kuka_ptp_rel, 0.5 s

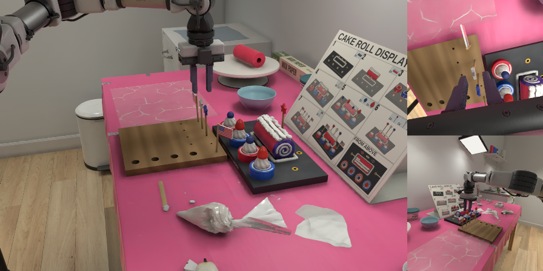R joints -70 100 89 100 -100 -89 61, 725 174 902, 0 0 -100, 100 -2 0, 28. Torso joints 581. Base. Camera 455 -801 1280, 24 86 -46, 96 -28 -1

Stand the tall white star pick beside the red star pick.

PTP_REL {A1 0.05, A2 -2.48, A3 2.07, A4 0.72, A5 2.81, A6 1.70, A7 -0.53}
